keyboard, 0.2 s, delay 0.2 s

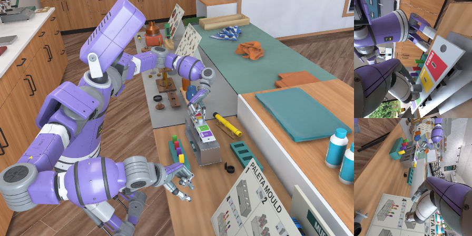R -17 693 676, 62 77 -15, 23 0 97, 19, tips 15 23 124, 15 71 126, 6 43 74, -10 41 66. L 47 771 1214, 22 71 -67, 95 0 31, 9, tips 16 -30 124, 16 -62 126, 7 -45 64, -10 -42 57. Base. Camera 926, -4 53 85, 100 8 0

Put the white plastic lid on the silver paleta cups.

L> f2 x9
